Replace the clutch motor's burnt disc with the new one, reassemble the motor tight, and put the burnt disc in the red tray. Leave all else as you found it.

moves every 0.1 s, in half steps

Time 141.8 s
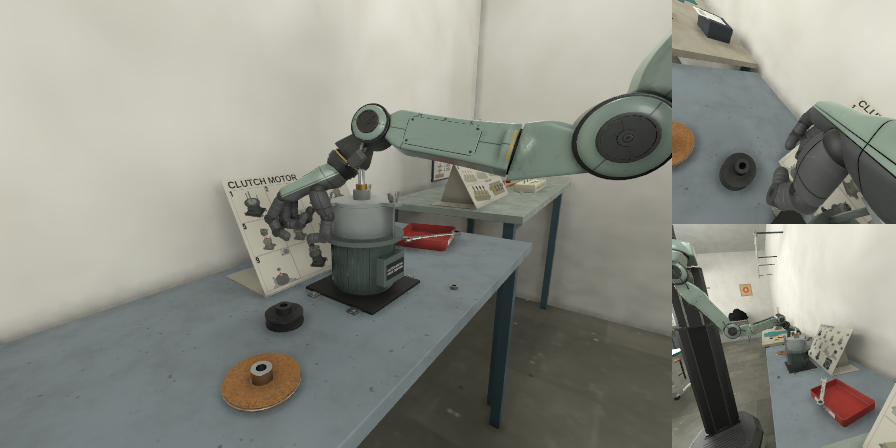C515 R481548402487599496403488523018t522530628i523583630m508552590r487548580e591507356

R543388540492498499500
R543388542490498499500
R545388544490500499500
R549392545492500501500
R552394547492500501500
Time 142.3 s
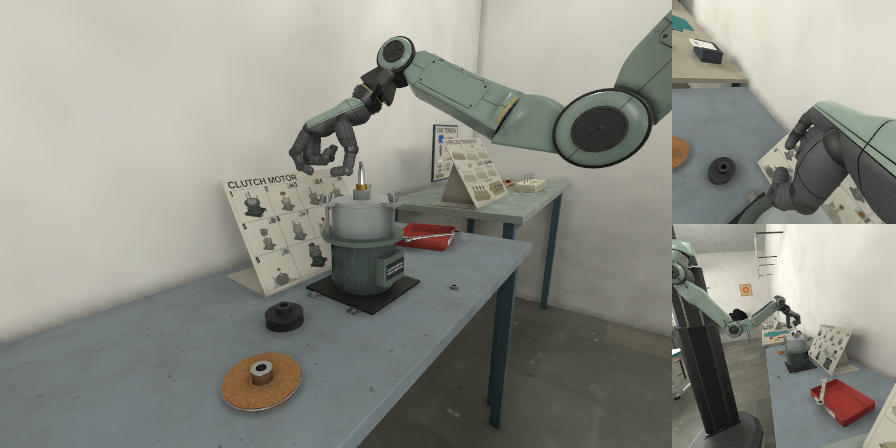C515 R494518413485598489404488524018t522530628i523583630m508552590r487548580e592504365

R560400554490500499500
R563412559490498499500
R568462563492498501500
R568516563492500501500
R549566545492500501500
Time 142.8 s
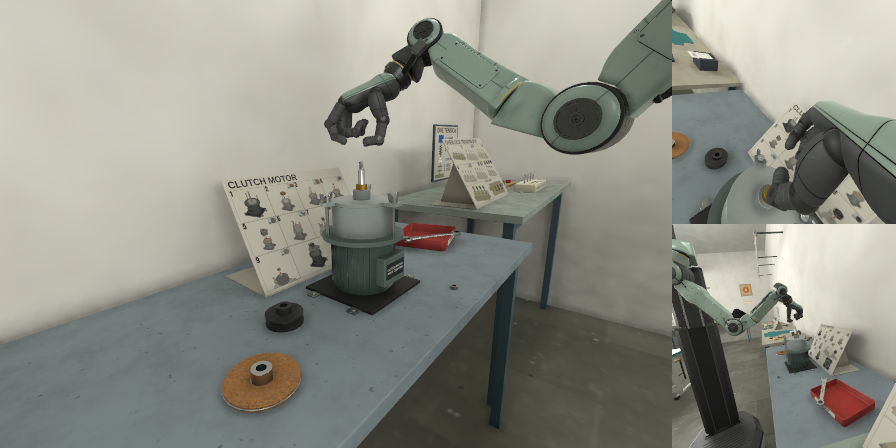C515 R512508428484597482404489524018t522530628i523583630m508552590r487548580e597500378

R525596523492500501500
R509592509494500499500
R501568504496500499500
R502548500
R502534500
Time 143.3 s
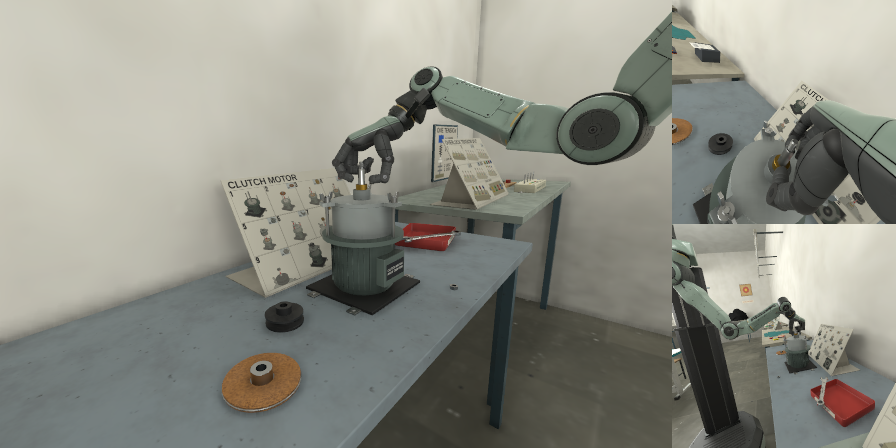C515 R514528430484596477404490524018t522530628i523583630m508552590r487548580e602504375

R502522500
R500518500
R500512500
hold
Rt499499501
Rt499499502
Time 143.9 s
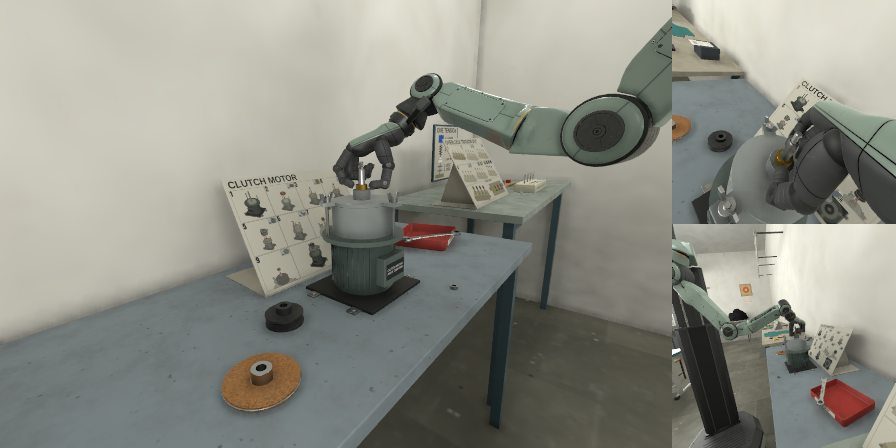C515 R514531430484596478404490525018t523531627i523583630m508552590r487548580e603504375

Rt499500502i500499500
Rt499504501i500495500
hold
Ri501495500
Ri501495500
Rt499502501i500501500
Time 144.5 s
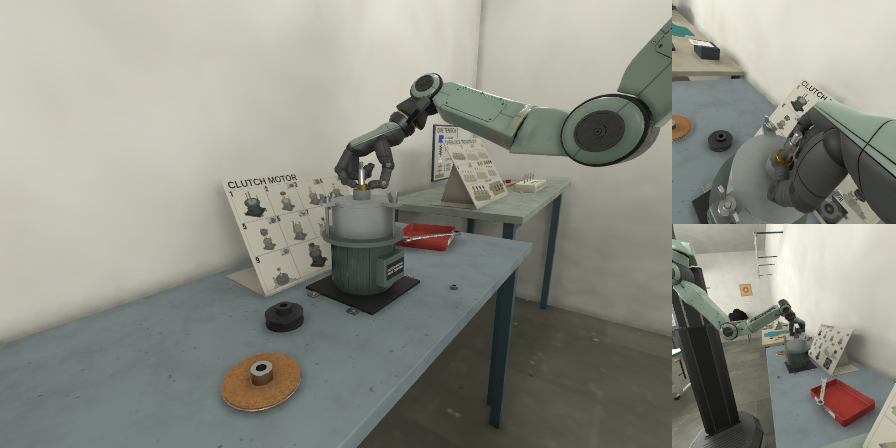C515 R514531430484596478404490525011t523534628i524577631m508552590r487548580e603504375

Rt500502501i500501500
Rt500503501
Rt500503501
Rt500499501i500499500
Rt499501500i500497499m500500499r500500499
Rt500503499i501495498m500499496r500500496
Rt500504499i501494498
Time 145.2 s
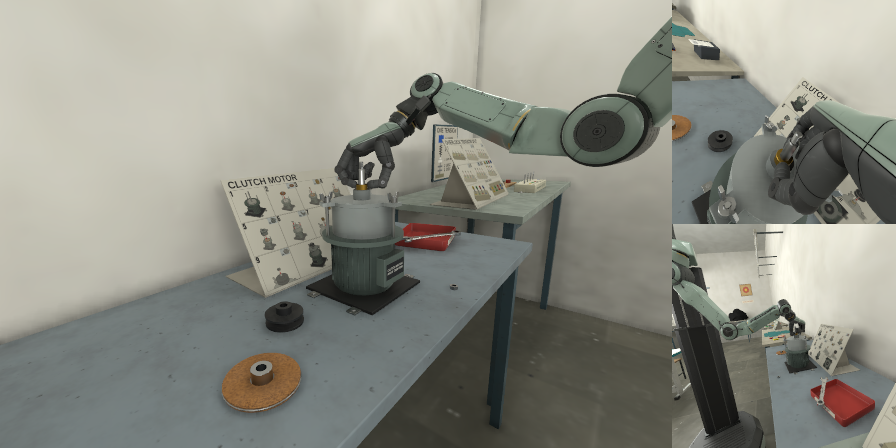C515 R514531430484596478404490525009t523536627i524576630m508552587r487548577e603504375

R498500500m500500496r500500496
R498492500t500505499m500500496r500500497
R498486500m500500496r500500497
R500478500t500503499i500498499m500500496r500501497
R500468498m500500497r500501497
